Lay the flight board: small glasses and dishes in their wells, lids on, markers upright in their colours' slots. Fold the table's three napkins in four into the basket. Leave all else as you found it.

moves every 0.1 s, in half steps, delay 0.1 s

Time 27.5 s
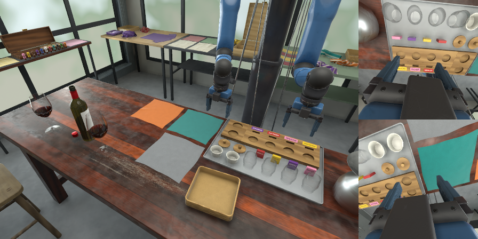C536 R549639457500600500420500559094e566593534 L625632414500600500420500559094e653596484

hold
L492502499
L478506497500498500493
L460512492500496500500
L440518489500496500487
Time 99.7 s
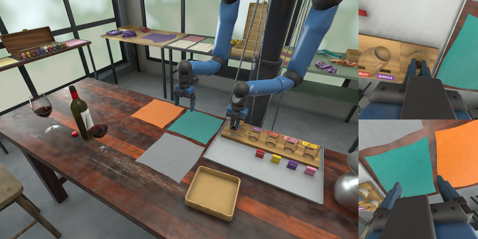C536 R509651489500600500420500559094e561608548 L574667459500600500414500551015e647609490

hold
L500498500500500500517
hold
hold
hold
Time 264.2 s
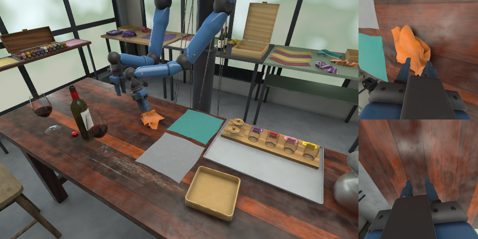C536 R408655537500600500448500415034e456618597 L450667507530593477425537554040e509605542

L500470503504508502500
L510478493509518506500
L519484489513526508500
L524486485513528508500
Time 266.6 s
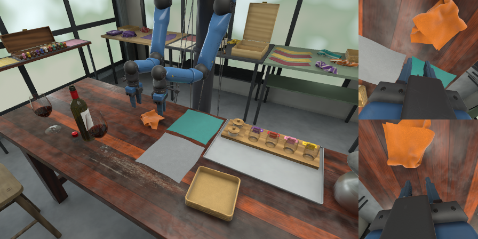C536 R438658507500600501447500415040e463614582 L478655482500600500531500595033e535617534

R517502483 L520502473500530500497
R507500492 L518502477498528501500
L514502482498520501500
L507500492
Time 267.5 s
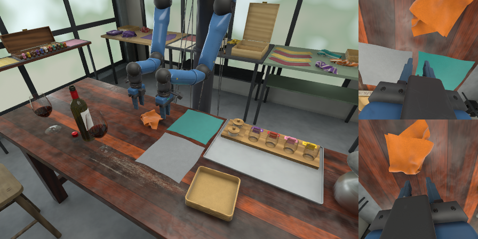C536 R441658505500600500447500415040e464613580 L482656475499600500552500585030e537616531

R516504498500530500500 L502500496500496500500
R516506501500530500500 L504498495500496500500
R516506501500532500500 L504500492500496500500
R516504498500532500500 L504500492500496500500
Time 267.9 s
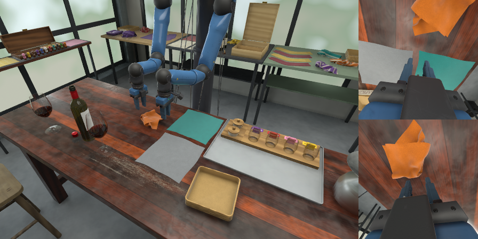C536 R445660504500600500430500428037e465613580 L483656474499600500551500586030e537616531

R516504498500530500500 L504500492500494500500
R516504498500530500500 L504500489500492500500
R516504498500530500500 L506500488500492500500
R516506498499532498497 L506500488500494500500
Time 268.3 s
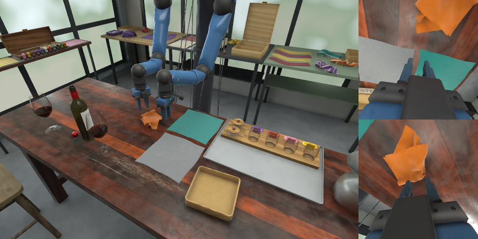C536 R448661504500600500415500447037e467614581 L484656472499600500546500589030e537616530

R516506498499532498500 L506500488500494500500
R514504499500530500500 L506500488500492500497
R514504499500530500500 L506500488500492500500
R516506498500530500496 L506500488500492500500
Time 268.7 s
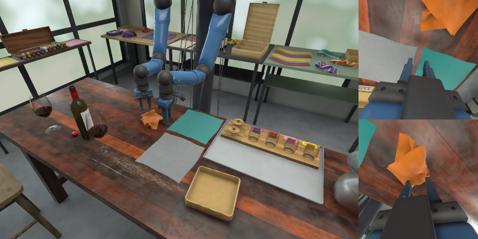C536 R451662503500600500405500469037e468614581 L485656469499600500542500591030e537615528

R517506500500530500500 L506500488500492500500
R517506500500532500500 L506500488500492500500
R516504498500532500500 L506500488499494498500
R516504498500530500500 L506500488499494498500
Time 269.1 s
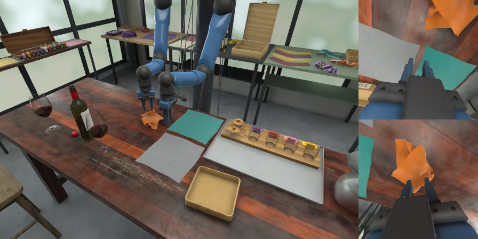C536 R455663503500600500400500493033e469614581 L487656467499600500536500593027e537615527

R516506498500530500500 L506500488500492500500
R514506499500530500500 L505500486500492500500
R514504499500530500500 L505500486500492500500
R516504498500532500497 L506500488500492500500
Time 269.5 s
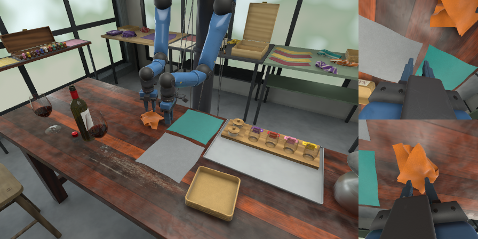C536 R458665503500600500401500516033e470614581 L488657464500600500531500595027e537614525

R516506498500532500500 L506500488500492500500
R516504498500530500500 L506500488500494500500
R517504500500530500500 L506500488500494500500
R517506500500530500495 L506500488498492501500
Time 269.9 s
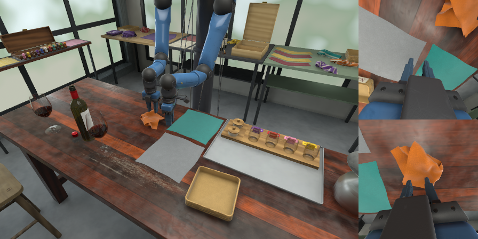C536 R462666502500600500408500539033e472614581 L489657461500600500525500597027e537613523

R514506499500530500500 L506500488498492501500
R514504499499532498500 L504500489500494500497
R516504498499532498500 L503500490500494500500
R516506498500530500500 L504500492500494500500
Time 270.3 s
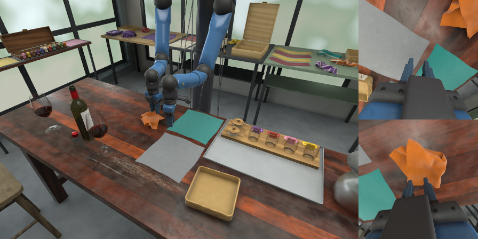C536 R465667502500600500420500560028e473615581 L490657458499600500520500598027e537613522

R516504498500530500500 L505500494500496500500
R516504498500530500497 L505500494500496500500
R516504498500530500500 L504500495500496500500
R514504499500528500500
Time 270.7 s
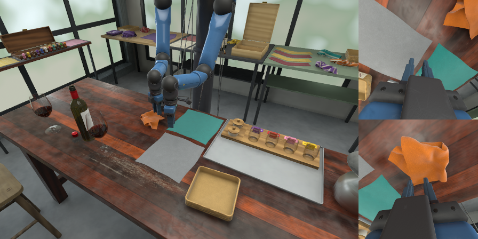C536 R469668502500600500437500577028e474615581 L491657457499600500516500599024e537612521

R507502500500518500500
R503502500
hold
hold
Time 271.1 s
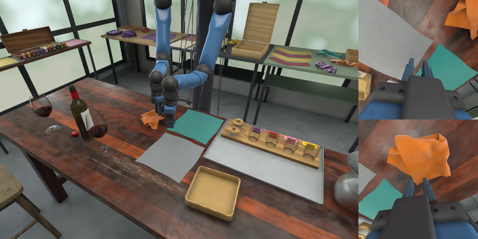C536 R471669501500600500448500585025e475615581 L492657456499600500515500599024e537612521

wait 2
R498508501
R498516504
R496522505
R495526504
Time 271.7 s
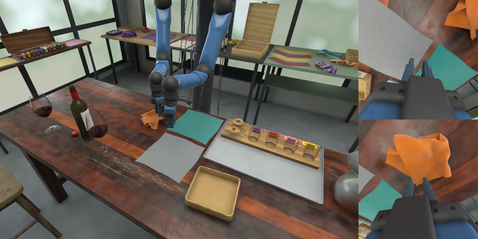C536 R471671502500600500448500585025e475615581 L492657456499600500515500599024e537612521

R497524502
R500518503
R501516502
R500514500
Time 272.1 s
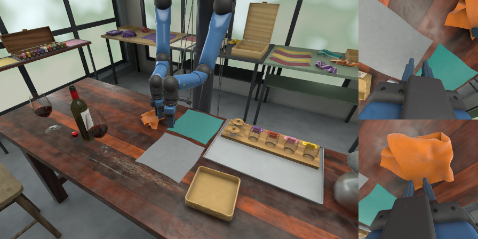C536 R470676502500600500448500585025e474615582 L491657456499600500515500599024e537612521

R500508500
hold
hold
hold
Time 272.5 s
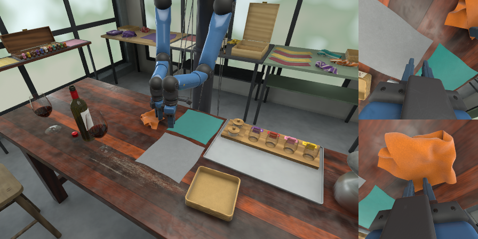C536 R470678502500600500448500585025e474615582 L492657456499600500515500599024e537612521

R500500500
R500502500
R500502500
hold
R500502500500500500491
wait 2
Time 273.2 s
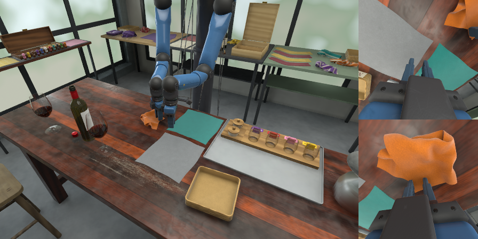C536 R470679502500600500448500585025e474615582 L492657456499600500515500599024e537612521

hold
R500502500 L499500498
hold
R500502500500500500493
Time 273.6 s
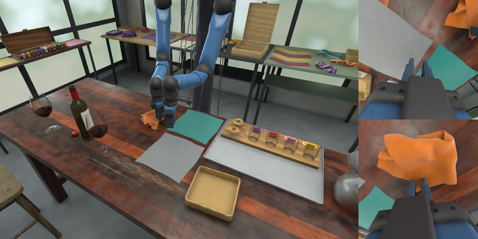C536 R470679502500600500448500585017e474615582 L491657456499600500515500599024e537612521

hold
R501504502500500500497
hold
R500502503500500500495
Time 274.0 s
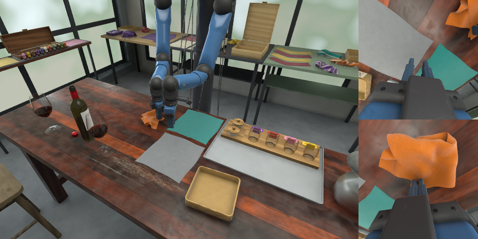C536 R470679502500600500448500585005e474615582 L491657456499600500515500599024e537612521

hold
hold
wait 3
R500492500500500500510
R500482500500500500516
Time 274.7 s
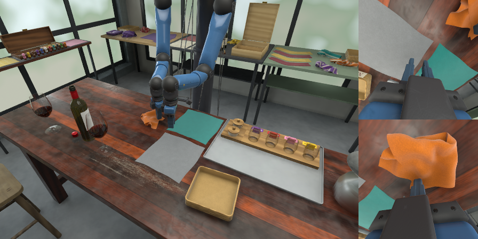C536 R470679502500600500448500585000e474615582 L491657456499600500515500599024e537612521

R500478503
R500480507503500500537
R500490510504500502500
R500500510504500502512
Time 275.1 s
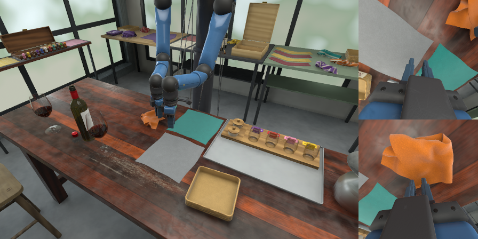C536 R470675503500600500448500585026e474615583 L491657456499600500515500599024e537612521

R502508509504500502500
R501514504
R501516502
R500514500
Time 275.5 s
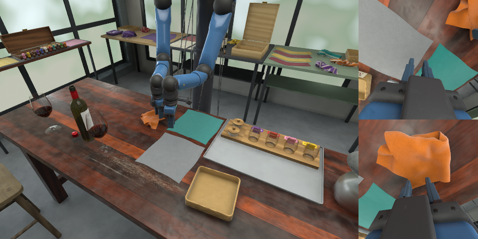C536 R470676505498600503448497585038e475615583 L491657456499600500515500599024e537612521

R500508500
R500502500
hold
hold
hold
